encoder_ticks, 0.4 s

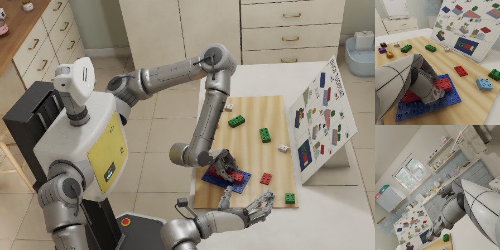R joints 36 52 -10 112 -111 36 -100, 635 -130 272, 23 96 -14, 97 -21 15, 104, tips 9 -10 133, 25 112 135, 7 113 135, -11 113 131. L joints 107 36 -105 120 -111 98 17, 529 116 39, 55 -11 -83, -18 -98 1, 14, tips 15 -29 134, 16 -70 135, 7 -49 67, -11 -47 60. Torso joints 600. Camera 791 -843 1216, -29 68 -68, 95 29 -11
2461,2645,1933,3318,780,2459,915,104,9,-10,133,25,112,135,7,113,135,-11,113,131,3270,2459,857,3419,790,3159,2245,14,15,-29,134,16,-70,135,7,-49,67,-11,-47,60,600

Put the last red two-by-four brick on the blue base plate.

2461,2645,1934,3319,780,2459,916,104,9,-10,133,25,112,135,7,113,135,-11,113,131,3269,2452,859,3414,794,3161,2247,0,17,-63,120,23,-35,120,7,-48,68,-11,-46,61,600
